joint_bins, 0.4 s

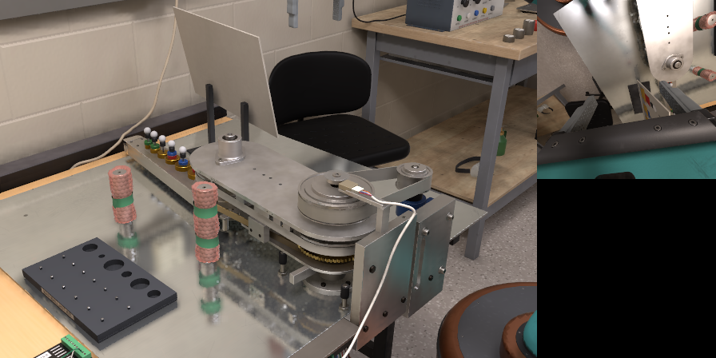R joints 68 4 73 0 102 30, 291 -576 443, -1 0 -100, 99 -14 -1, 109. Base. Camera 1276 354 730, -60 -66 -45, -74 67 0

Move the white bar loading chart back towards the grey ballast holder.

128 125 132 128 127 128 253 128 128 128
